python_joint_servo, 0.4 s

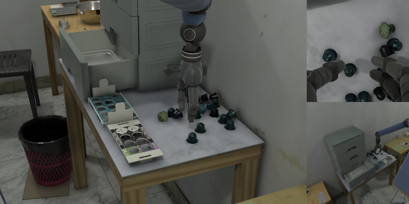R joints 85 41 -109 86 -67 -2 62, 814 -324 53, -1 1 -100, 30 95 0, 49, tips 0 -37 177, 15 35 178, -15 35 178. Torso joints 786. Base. Camera 224 -1342 695, 37 81 -46, 91 -42 0
arm.servo_j([1.479, 0.719, -1.905, 1.496, -1.171, -0.039, 1.085])
arm.gripper.move(0.049)
arm.move_thumb(0.000, -0.037, 0.177)
arm.move_index(0.015, 0.035, 0.178)
arm.move_middle(-0.015, 0.035, 0.178)
torso.move(0.786)
base.move(0.000, 0.000, 0.000)

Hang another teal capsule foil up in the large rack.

arm.servo_j([1.450, 0.717, -1.876, 1.410, -1.179, -0.037, 1.218])
